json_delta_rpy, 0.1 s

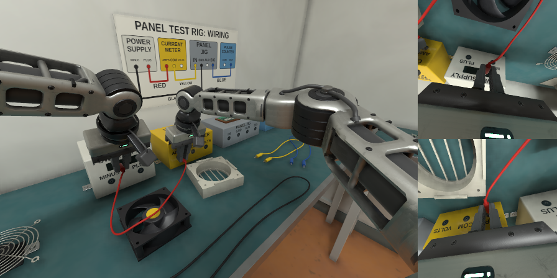R 627 -155 52, 29 8 -95, -29 96 0, 10. L 544 16 111, 48 14 -87, -29 96 0, 11. Base. Head -23 24. Camera 125 -36 343, 84 -36 -41, -39 -92 0

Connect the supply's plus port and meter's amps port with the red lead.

{"right": {"rotation": {"roll": 0.0, "pitch": 0.2, "yaw": 0.0}, "grip": 0.00}, "left": {"grip": 0.00}}
